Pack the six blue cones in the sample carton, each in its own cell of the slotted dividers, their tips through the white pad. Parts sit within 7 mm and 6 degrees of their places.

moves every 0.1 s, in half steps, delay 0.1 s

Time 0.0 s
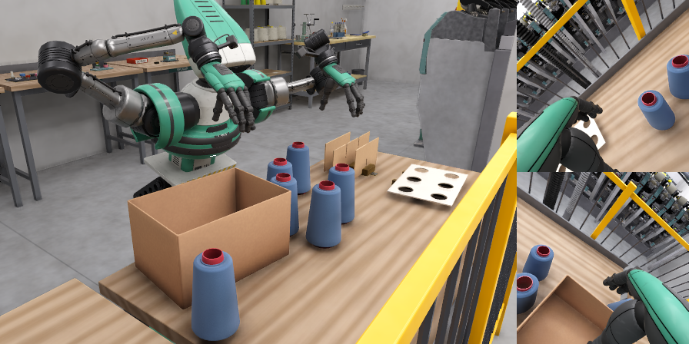C521 R483559491501600500573499431096t515488623i521606624m504606625r487607622l472604602e381531504 L559571566499600499427500569096t515512623i521394624m504394625r487393622l472396602e562562657

hold
R498494501 L498494501
R497480502e494476510 L497480502e502496492
R498462504499500498500e492450518 L498462504499500498500e501488490
R496450505e492436521 L498450504e498476489
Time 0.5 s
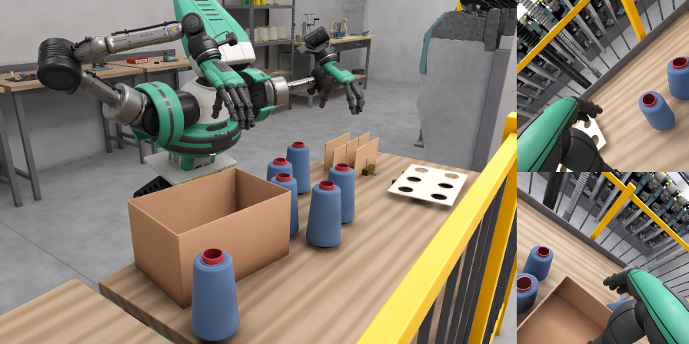C521 R483556491501600499573499431096t515488623i521606624m504606625r487607622l472604602e381530505 L559568566499600499427500569096t515512623i521394624m504394625r487393622l472396602e563562656

R496446505e495436519 L497446502e496472486
R498450501e497440515 L498450501e496470489
R501456497e498444513 L502456499e494468494
R502462496e498446513 L502462499e494470497
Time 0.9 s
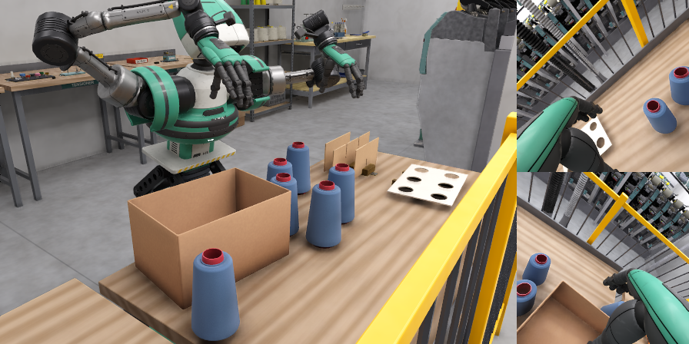C521 R482544492501600499573498431096t515488623i521606624m504606625r487607622l472604602e380516509 L558556567500600499427501569096t515512623i521394624m504394625r487393622l472396602e562555653

R502464499e497448511 L500464500e494470497
R500464500e499450510 L499464498e494470497
R500464500e498450508 L501464497e494472494
R502462499e500450507 L502464499e493474492
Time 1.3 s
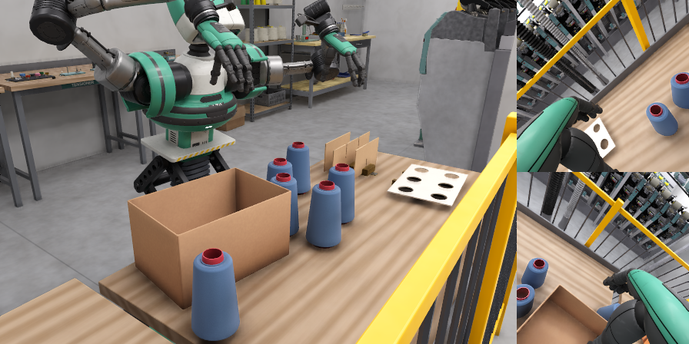C521 R482536492501600499573498431096t515488623i521606624m504606625r487607622l472604602e380504511 L558548567500600499427501569096t515512623i521394624m504394625r487393622l472396602e561548652

R503466498e501450506 L502468499e493476492
R503480498e500458504 L502480499501500502500e494484494
R501494497501500502500 L501494497e498500492
Le500508493
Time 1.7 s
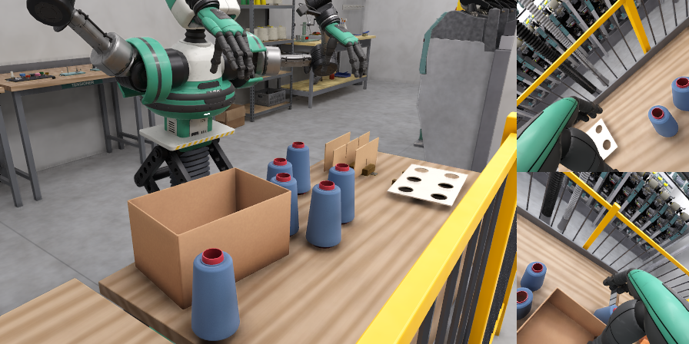C521 R483530491501600499573499431096t515488623i521606624m504606625r487607622l472604602e380493513 L559542566499600499427500569096t515512623i521394624m504394625r487393622l472396602e559544651

L502500499
hold
hold
hold
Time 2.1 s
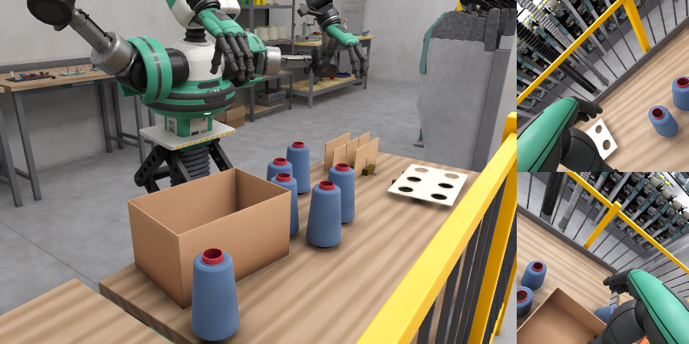C521 R483531491501600500573499431096t515488623i521606624m504606625r487607622l472604602e380493513 L559543566499600499427500569096t515512623i521394624m504394625r487393622l472396602e559545650

B499505503
B499513509
B498523515
B497532521
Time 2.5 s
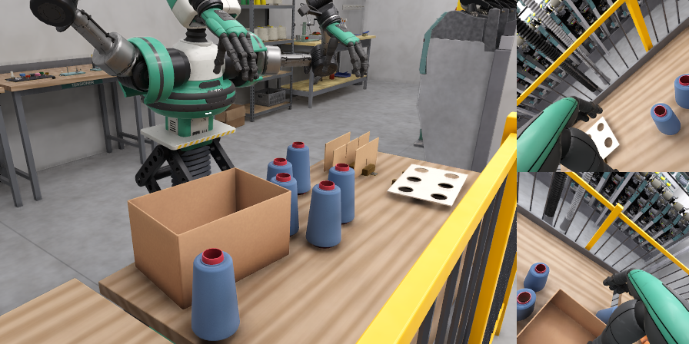C521 R486531493501600500574499433096t515488623i521606624m504606625r487607622l472604602e382493514 L561542570500600500426500567096t515512623i521394624m504394625r487393622l472396602e560545653

R509496511 B496540526
B496546530
B495550533
B495552535
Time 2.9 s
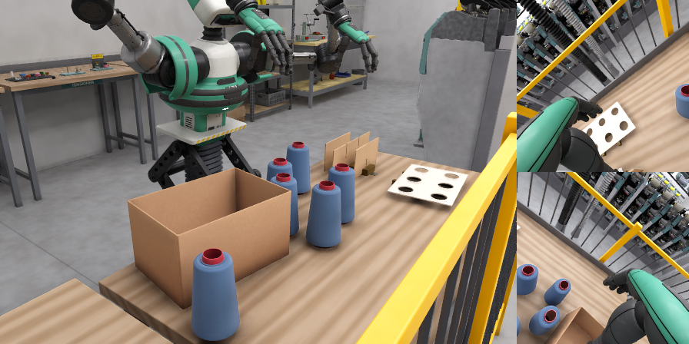C521 R508530513501600500579499439096t515488623i521606624m504606625r487607622l472604602e400493523 L575542596499600499421500561096t515512623i521394624m504394625r487393622l472396602e566545675

B494553535
B494552535
B495550533
B496546531
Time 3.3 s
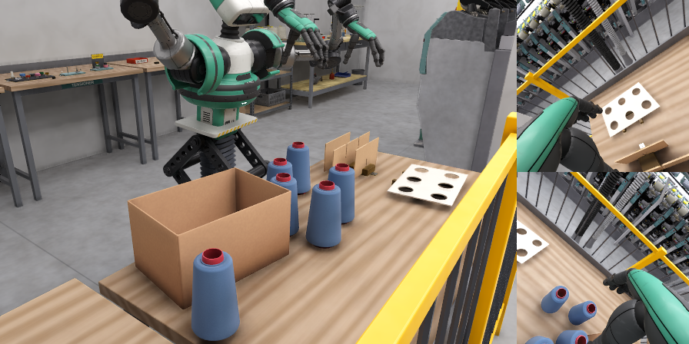C521 R531530540501600500585499448096t515488623i521606624m504606625r487607622l472604602e423493538 L590542629499600499415500552096t515512623i521394624m504394625r487393622l472396602e572545707

B496540527
B497533522
B498524516
B499515510
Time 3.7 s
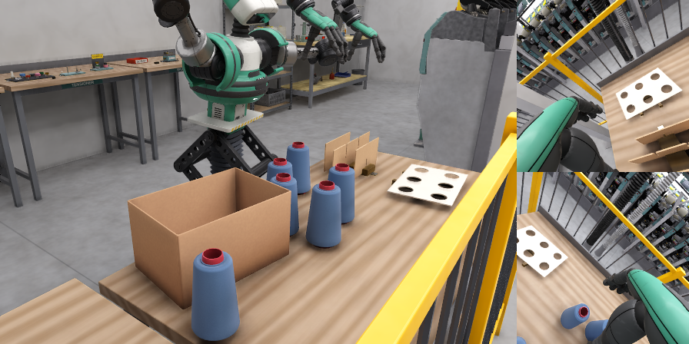C521 R546530561501600500589499454096t515488623i521606624m504606625r487607622l472604602e439493551 L598543654499600499411500546096t515512623i521394624m504394625r487393622l472396602e574545732

hold
hold
hold
hold
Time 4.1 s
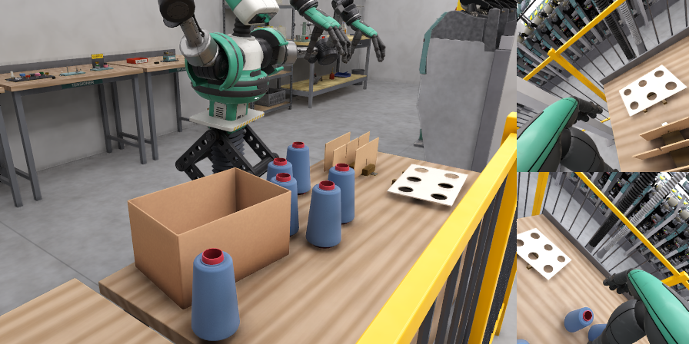C521 R548530563501600500590499455096t515488623i521606624m504606625r487607622l472604602e443493554 L598542657499600499410500545096t515512623i521394624m504394625r487393622l472396602e574545737

hold
hold
hold
R496500493
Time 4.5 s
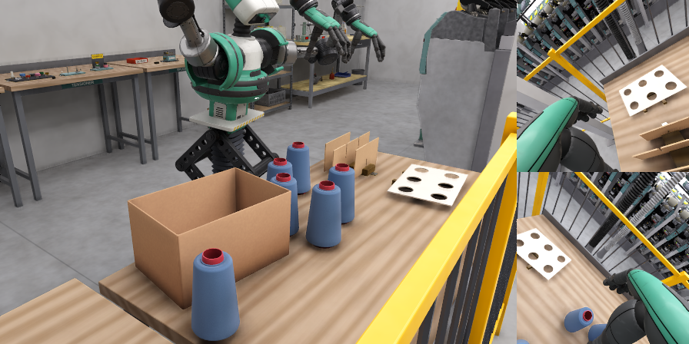C521 R548530564501600500590499456096t515488623i521606624m504606625r487607622l472604602e443493554 L598542658499600499410500544096t515512623i521394624m504394625r487393622l472396602e574544737

R490498483502502499500
R483498475503506498500
R477498469503506498500
R473500462503506498500
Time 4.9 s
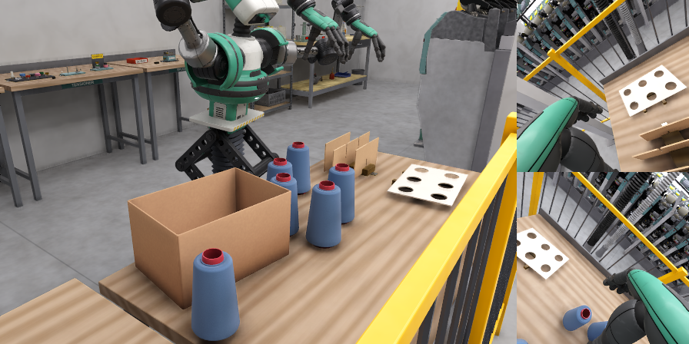C521 R545530559502600502588499453096t515488623i521606624m504606625r487607622l472604602e440495553 L598542657500600499410500545096t515512623i521394624m504394625r487393622l472396602e574545737

R469502455505508497500
R466508453507508496500
R463514452510506497500
R462522455511506498500
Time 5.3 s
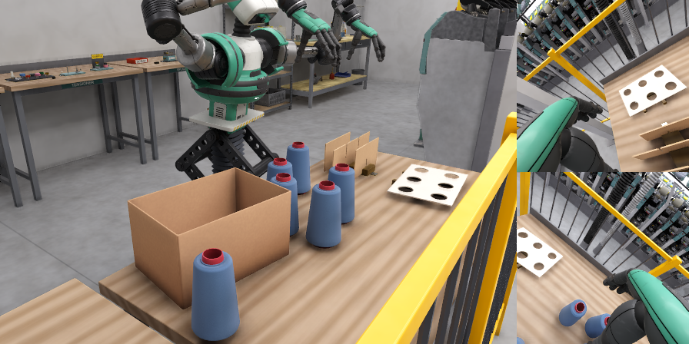C521 R538531550505600506586499449096t515488623i521606624m504606625r487607622l472604602e434504548 L598542657499600499410500545096t515512623i521394624m504394625r487393622l472396602e574545737

R465528460512504497500
R473536469512500497500
R482546478515498498500
R494556485519500501500e510588478
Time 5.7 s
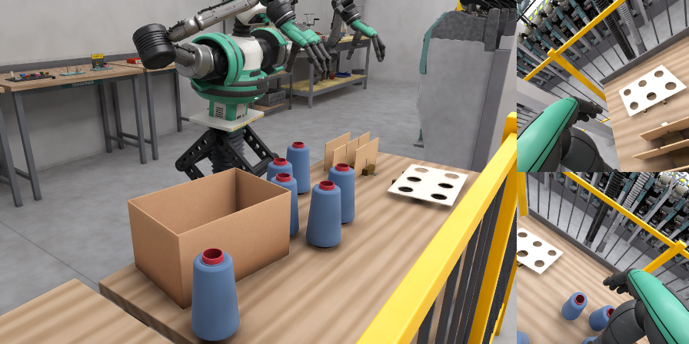C521 R532538542508598516585502447096t515488623i521606624m504606625r487607622l472604602e429523542 L598542657499600499410500545096t515512623i521394624m504394625r487393622l472396602e574545737

R509568492523504503500e524588481 Le500498500
R530580503525510504500e540592481
R549590520526514505500e560596484
R564590539527512510500e576590488
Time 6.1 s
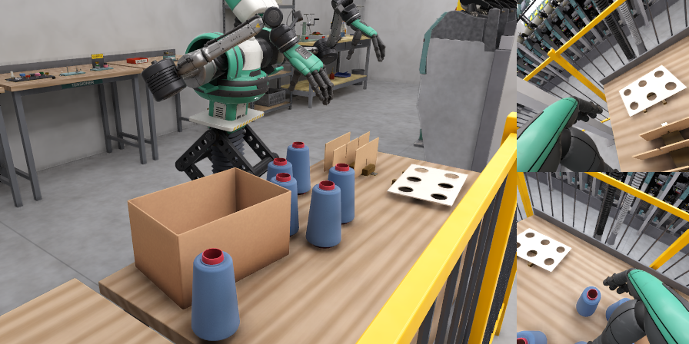C521 R536554542507594534582514444096t515488623i521606624m504606625r487607622l472604602e435544537 L598542657500600499410500545096t515512623i521394624m504394625r487393622l472396602e574544737

R576582562522508510500e594576494
R583570583514504513500e602560501
R583562602507500512500e611548507
R581548615500496512500e615532514
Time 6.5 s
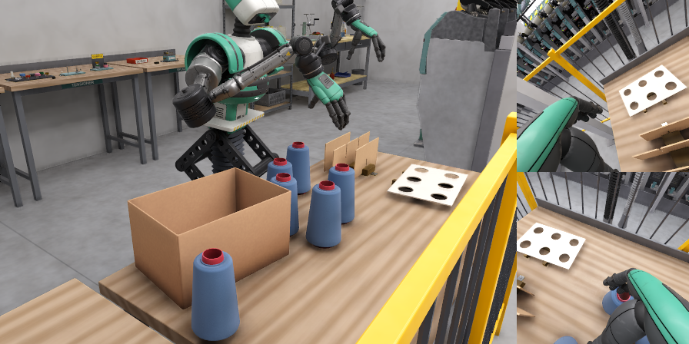C521 R552571557501588547577529444096t515488623i521606624m504606625r487607622l472604602e455561535 L598542657500600499410500544096t515512623i521394624m504394625r487393622l472396602e574544737

R574540623494494510500e617518522
R566528626488494507500e614504528
R555522623481494504500e608492534
R543516618477494500500e601482538
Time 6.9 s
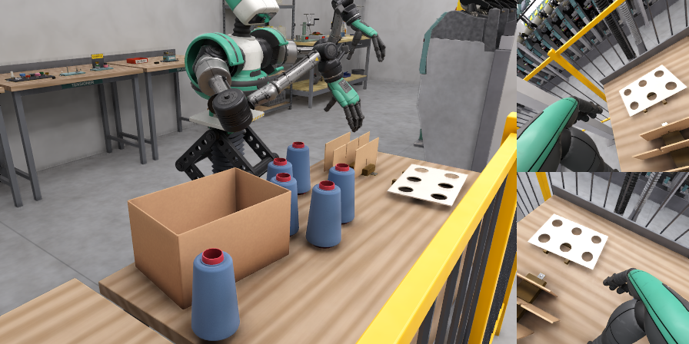C521 R568580584493591542577532445096t515488623i521606624m504606625r487607622l472604602e480565540 L598542657500600499410500544096t515512623i521394624m504394625r487393622l472396602e574544737

R535512612473492497500e593474541
R528510599474492495500e582470542
R521508587474494492500e571468542
R514506575473496490500e561468541
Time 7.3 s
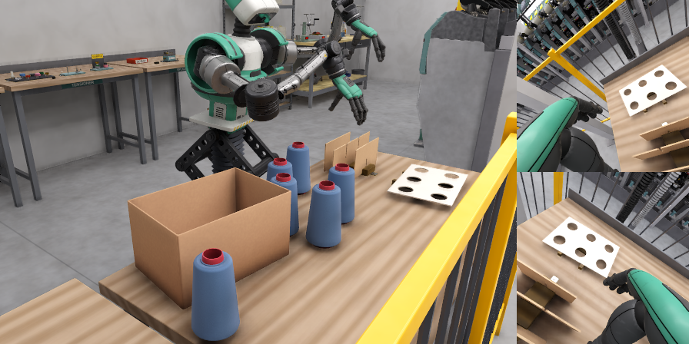C521 R576583606493597522581519444096t515488623i521606624m504606625r487607622l472604602e501560549 L598542657500600499410500544096t515512623i521394624m504394625r487393622l472396602e574544737

R510504564475496489500e551468540
R507504552478496490500e541470534
R504502539483496491500e532474530
R503502529486496492500e523482524
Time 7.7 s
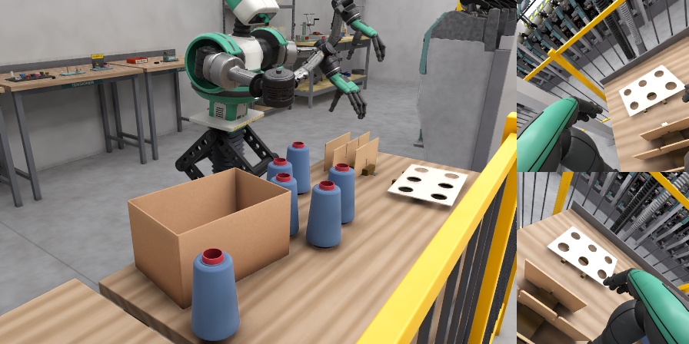C521 R578584619500600504583502445096t515488623i521606624m504606625r487607622l472604602e513553558 L598542657500600499410500544096t515512623i521394624m504394625r487393622l472396602e574544737

R502502520490498494500e516488519
R502500511494500497500e509494511
R500498504e505494504
hold
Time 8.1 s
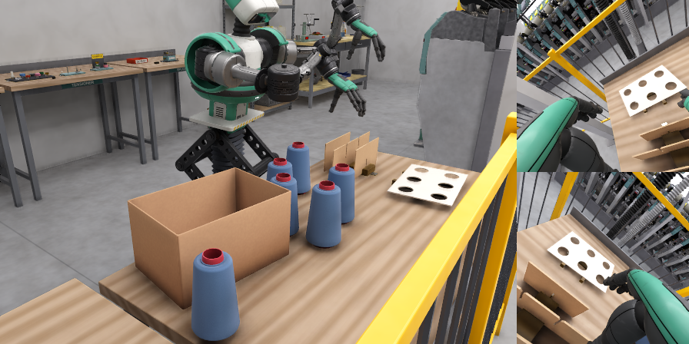C521 R579584622504600497584495445096t515488623i521606624m504606625r487607622l472604602e517550562 L598542657500600499410500545096t515512623i521394624m504394625r487393622l472396602e574544737

R500500500
hold
Rt500501501i500499501m500498500r500498500l500499501
R498514501t500507501i500493501m500493500r500493500l500495503
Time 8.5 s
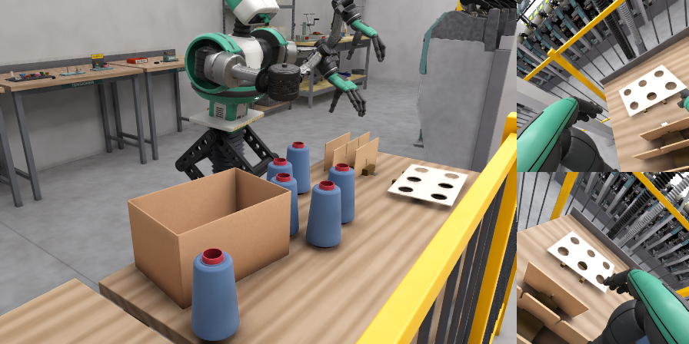C521 R579584622504600497584495445096t515488623i521606624m504606625r487607622l472604602e517549562 L598542657500600499410500544096t515512623i521394624m504394625r487393622l472396602e574544737

R499532498t500511501i500488501m500488500r500488500l500492504
R501552497t500515501i500486501m500488500r500488500l500492504
R500570496t500513500i500488500m500488500r500488500l501492504
R500576496t500512500i500489500m500488500r500488500l501493503
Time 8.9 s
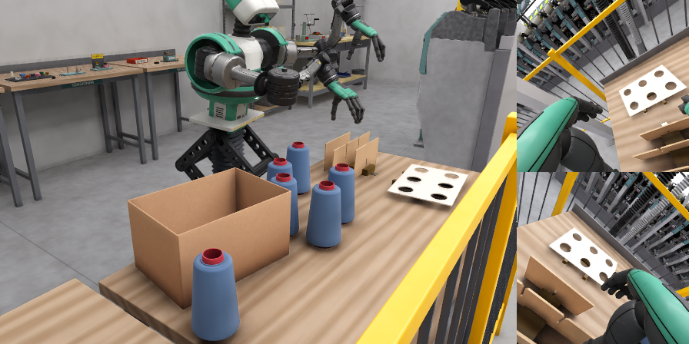C521 R579593622504600497584495445077t515501624i521592626m504594625r488594622l472596606e516553562 L598542657500600499410500544096t515512623i521394624m504394625r487393622l472396602e574544737

R500574496t500513500i500489500m500488500r500488500l501491502e492526498
R501558497t500514500i500488500m500488500r500488500l500488501
R500540500t500512500i500488500m500488500r500488500l500488500
R498520501t500510500i500488500m500488500r500488500l499489500
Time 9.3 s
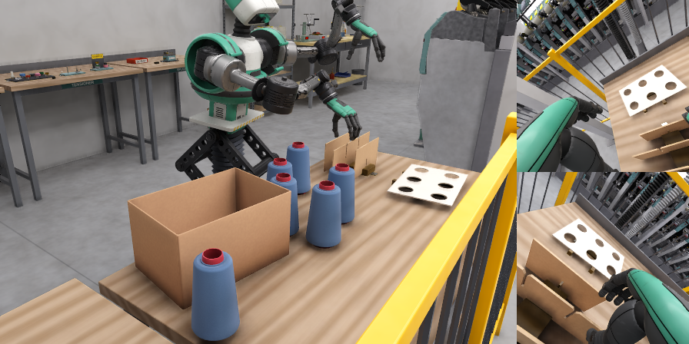C521 R579607621503600497584496445047t515516624i521578626m504579625r488579622l473583609e514559561 L598542657500600499410500544096t515512623i521394624m504394625r487393622l472396602e574545737

R500506500t500509500i500489500m500488500r500488500l500489500
Rt500507500i500494500m500495500r500495500l500490500
Rt500503500i500496500m500495500r500496500l500495500
Rt500499500m500499500l500497500
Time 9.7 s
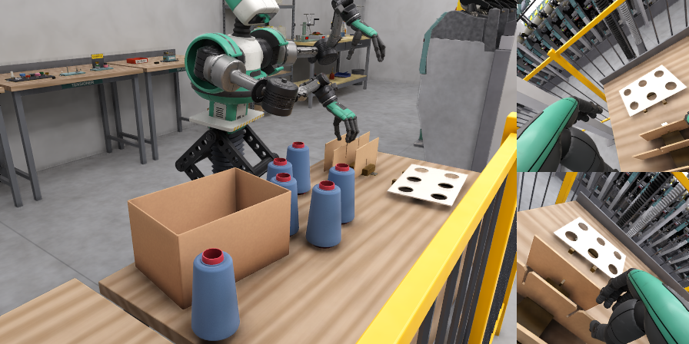C521 R579609621504600497584495445025t515527624i521566626m504568625r488568622l473570609e514560562 L598542657500600499410500544096t515512623i521394624m504394625r487393622l472396602e574544737

Rt500504499i500496499m500497499
Rt500500499i500499500m500499500
R497498499t500505499i500498499m500498499
Rt501508498i500497499m500498499
Rt501509498m500498499
Rt500498501i500503501m500501501
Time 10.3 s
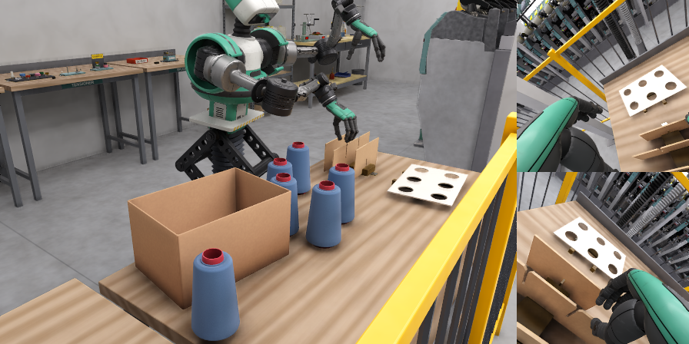C521 R579609621504600497584495445018t515531623i521563625m504564624r488566622l472568609e514560561 L598542657500600499410500544096t515512623i521394624m504394625r487393622l472396602e574545737

Rt499494502i500504501
R500504500
R502518499
R502532499
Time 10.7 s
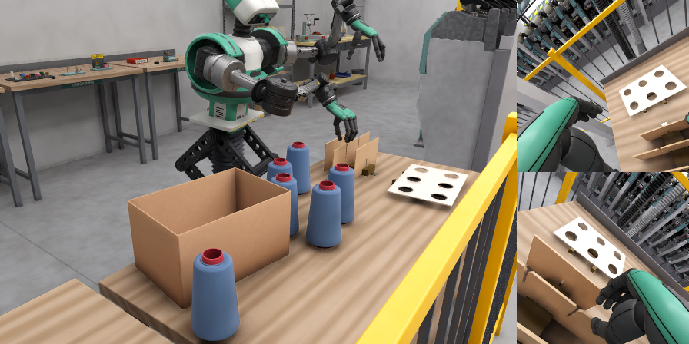C521 R579609621504600497584495445021t515529624i521565625m504565625r488566622l472568609e514560561 L598542657500600499410500544096t515512623i521394624m504394625r487393622l472396602e574545737

R500544500499500498500
R498548501t500505500i500496500m500495500r500495500l500495500
R500542500i500495500e498514504
R500532500t500505500i500495500m500495500r500495500l500495500e499508503
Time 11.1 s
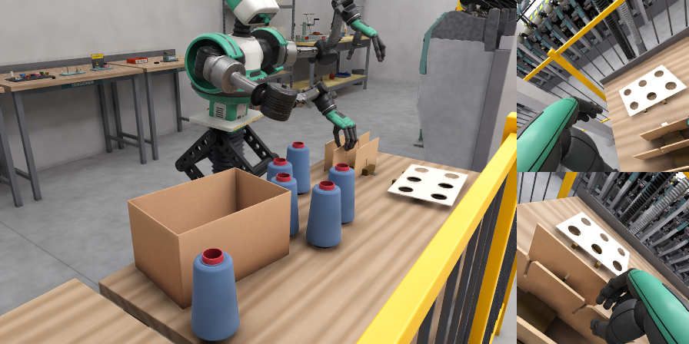C521 R579618621504600497584495445021t515529624i521565625m504565626r488565622l472567609e513564562 L598542657500600499410500544096t515512623i521394624m504394625r487393622l472396602e574545737

R500524500t500501500i500499500m500499500r500496500l500496500e498508504
R498518501t500505498i500497499m500498499e498508504
R500508500t500502500i500497500m500498500e498502501
Rt500505498i500497499m500498499
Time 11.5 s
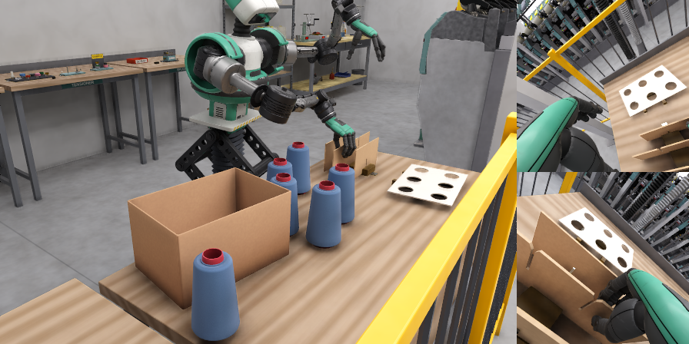C521 R579624621504600497584495445011t515534624i521560625m504560625r488559622l472561609e513566563 L598542657500600499410500545096t515512623i521394624m504394625r487393622l472396602e574544737

Rt501509497i500495498m500497499
Rt500501501i500498500m500498500r500498500l500498500
Rt500495502i500500501m500496501r500495500l500495500
Ri500504501r500495500l500495500
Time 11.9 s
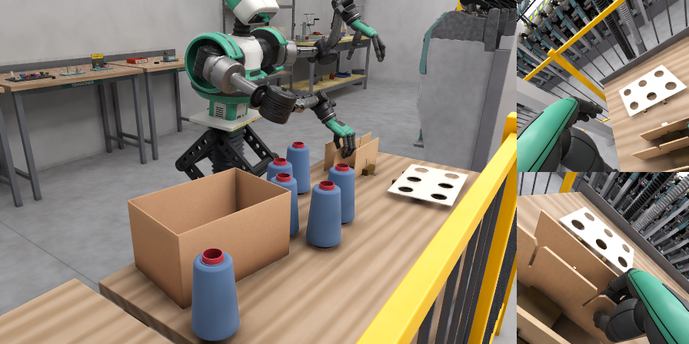C521 R579625621504600497584495445002t515539623i521556624m504557624r488558622l472560609e513566563 L598542657500600499410500545096t515512623i521394624m504394625r487393622l472396602e574544737

Rm500495500r500494500l500494500
Rt500503500i500499500m500500499
Rt501510497i500494499m500499499
Rt500505500i500497500m500498500
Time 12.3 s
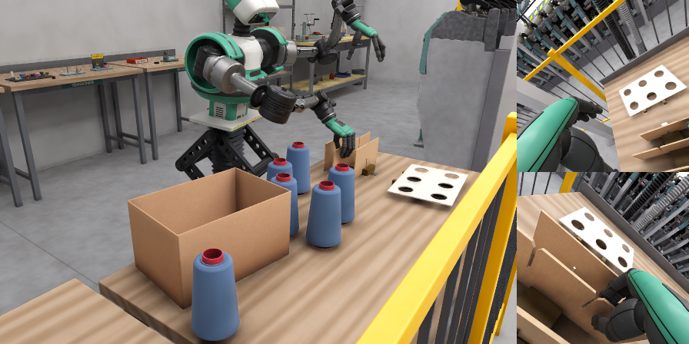C521 R579625621504600497584495445007t515534625i521560625m504553625r487552622l472554609e513566563 L598542657500600499410500544096t515512623i521394624m504394625r487393622l472396602e574544737

Rt499500500i500496500
Rt500501500i500501500m500501500
Rt501508497i500497499m500500499r500498499
Rt502515494i499495497m500499498r500497499
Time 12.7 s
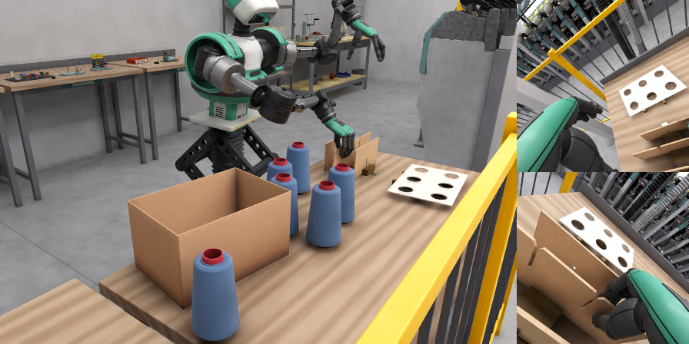C521 R579625621504600497584495445002t515536625i521555625m504553626r487552622l472553609e513566563 L598542657500600499410500544096t515512623i521394624m504394625r487393622l472396602e574544737

Rt502517494i499493497m500496498
Rl501499500
Rt501514495r501496498
hold
hold
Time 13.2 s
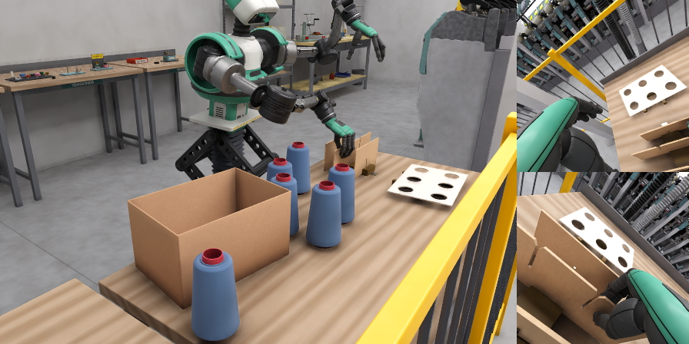C521 R579625621504600497584495446000t515539624i520554624m504553625r487552622l472552609e513566563 L598542657500600499410500544096t515512623i521394624m504394625r487393622l472396602e574544737

R500482500
R500462500500502500500
R499450498
R499444498
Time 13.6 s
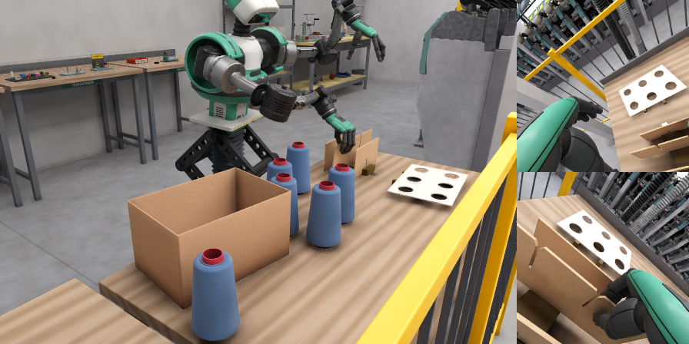C521 R579619621504600497583495445000t516539624i520555624m504553625r487551622l473552609e513565563 L598542657500600499410500544096t515512623i521394624m504394625r487393622l472396602e574544737

R500428500e508468493
R501412502r500499500e510458494
R501402502e510458497
R501400502e511456498
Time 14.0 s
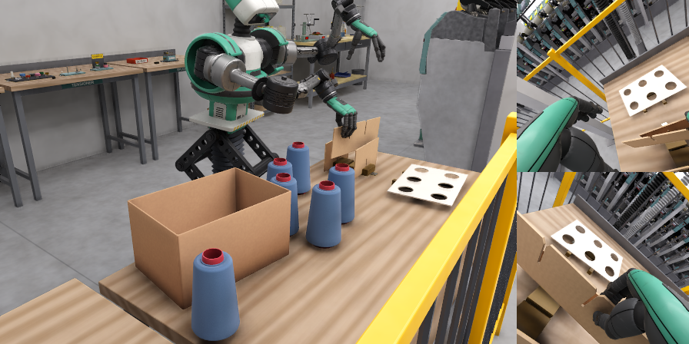C521 R579602621504600497583495445000t516540624i520555625m504552624r488549621l473552609e514558561 L598542657499600499410500544096t515512623i521394624m504394625r487393622l472396602e574544737

R500400500
R500402500
R502410499e505438501
R502426499e502424499
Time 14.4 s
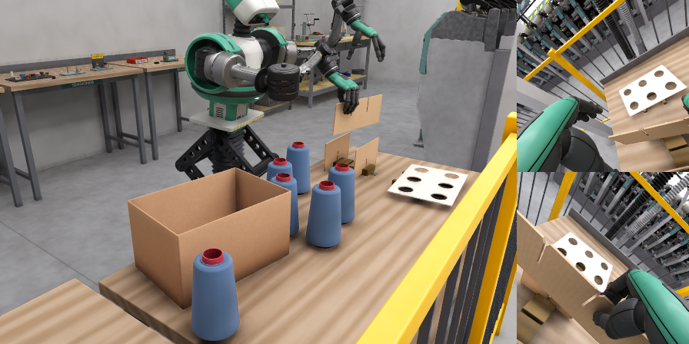C521 R579581621504600497583495445000t516540624i520555625m504552624r487549621l473552609e517549561 L598542657499600499410500544096t515512623i521394624m504394625r487393622l472396602e574545737

R500448500e499440498
R498470501e497462499
R499486498
hold
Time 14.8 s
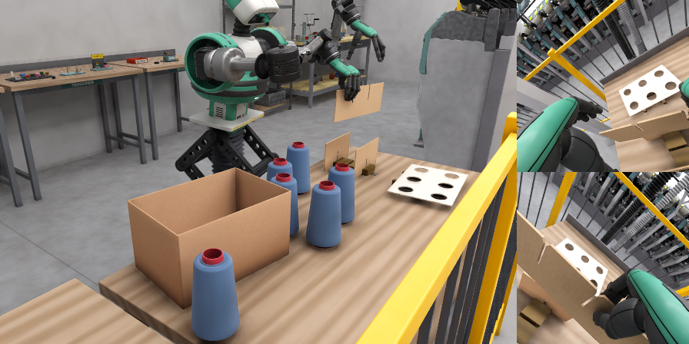C521 R579571621504600497583495445000t516540624i520555625m504552624r487549621l473552609e517536561 L598542657500600499410500545096t515512623i521394624m504394625r487393622l472396602e574544737

R500500500
hold
B500499500
Rt500514495i500492497 B500495498
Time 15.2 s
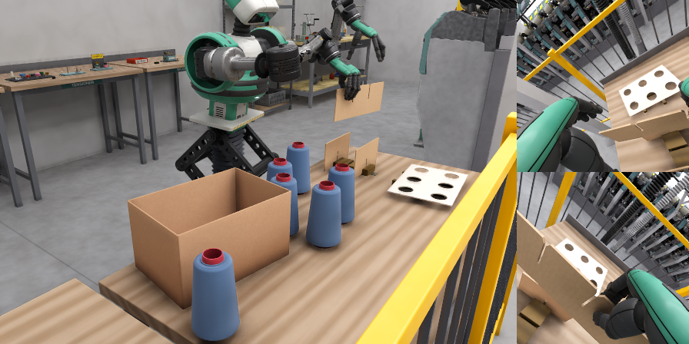C521 R579571621504600497583495445000t516540624i520555625m504552624r487549621l473552609e516536561 L598542657500600499410500544096t515512623i521394624m504394625r487393622l472396602e574544737

R499500498 B500488494
B500479489
B500470484
B499462481
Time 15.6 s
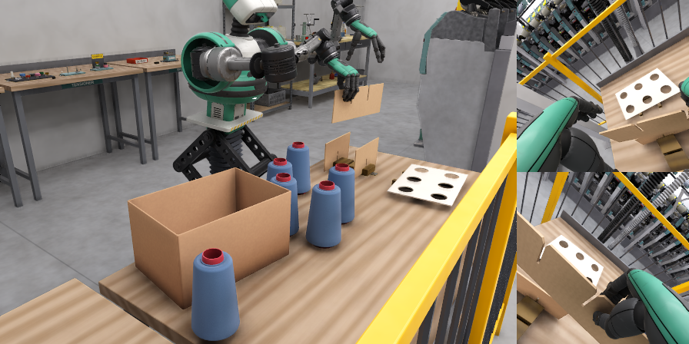C521 R576571614504600496582495443000t516540624i521555625m504553624r487550621l473552609e513536556 L596542649499600499412500547096t515512623i521394624m504394625r487393622l472396602e573544731

B499455478
R496498498502500499500 B499449474
B499444471
B498441470
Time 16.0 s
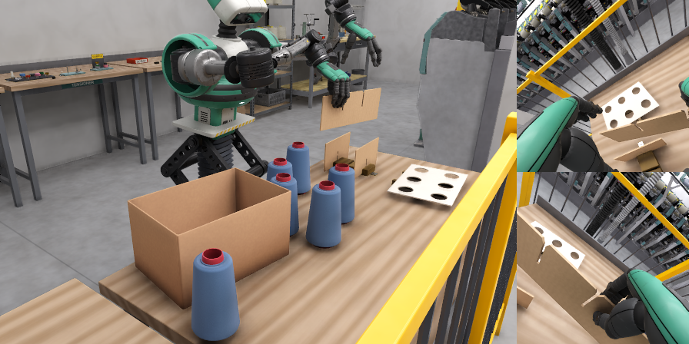C521 R562571588504600497578495437000t516540624i521555625m504553624r487550621l473552609e496536537 L584542622499600499415500553096t515512623i521394624m504394625r487393622l472396602e568544707

B498438469
B498437468
B498437467
Rt499514494r500499500 B498438468
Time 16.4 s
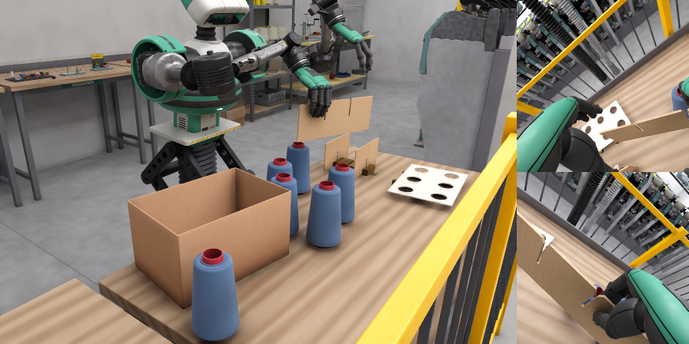C521 R541571555504600497571495430000t516540624i521555625m504553624r487550621l473552609e471536512 L567542587499600499421500561096t515512623i521394624m504394625r487393622l472396602e559544675

B499440469
B499444471
B499448474
B499454477
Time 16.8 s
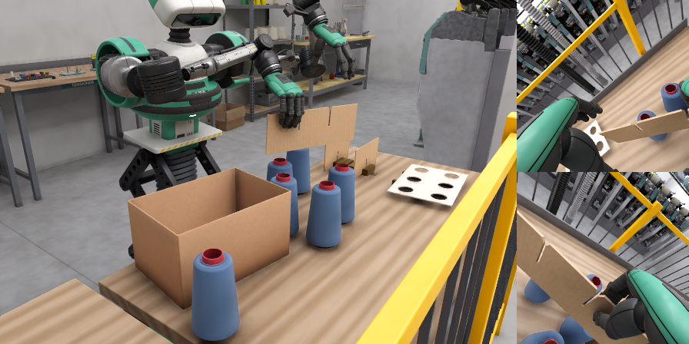C521 R518571527503600496564495424000t516540623i521555625m504553625r487550622l473552609e444536490 L547542556499600500427500568096t515512623i521394624m504394625r487393622l472396602e548544643

B499461480
B499469484
B500477488
B500486493
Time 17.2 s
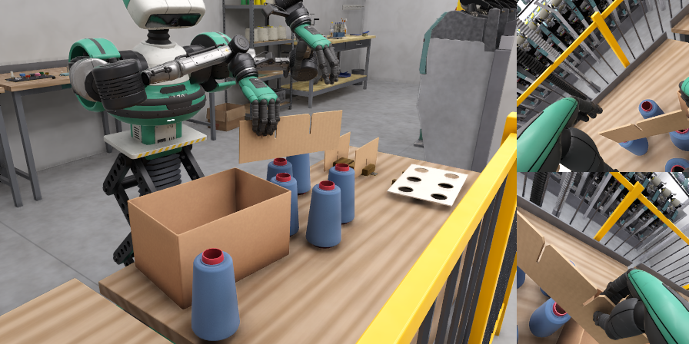C521 R503571510503600496560495420000t516540623i521555625m504553625r487550622l473552609e425536476 L533542538500600500431500572096t515512623i521394624m504394625r487393622l472396602e538544623

hold
hold
hold
hold
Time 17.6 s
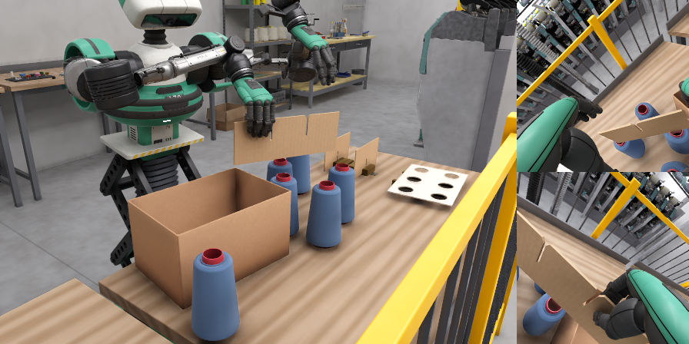C521 R501571509503600496559495420000t516540623i521555625m504553625r487550622l473552609e421536474 L531542536499600499431500573096t515512623i521394624m504394625r487393622l472396602e536544619

hold
hold
hold
hold
